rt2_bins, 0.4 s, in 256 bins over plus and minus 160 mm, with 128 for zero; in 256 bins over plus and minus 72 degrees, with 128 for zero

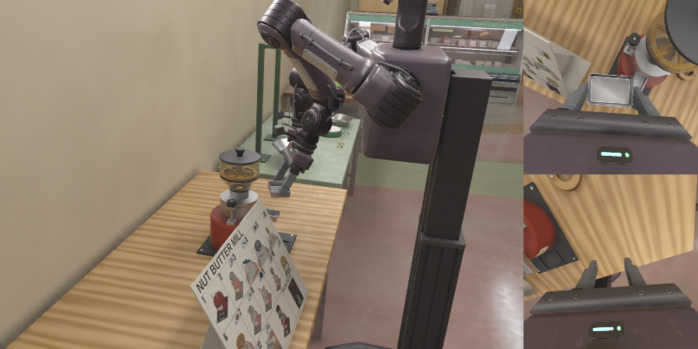R 358 -267 222, 0 0 -100, -26 -97 0, 48. L 349 71 257, 41 17 -89, 37 -93 0, 79. Base. Camera 98 1282 780, 23 -90 -37, -97 -26 3

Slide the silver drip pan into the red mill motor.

0 128 128 128 128 128 128 143 100 82 58 128 128 97 85 128 128 128
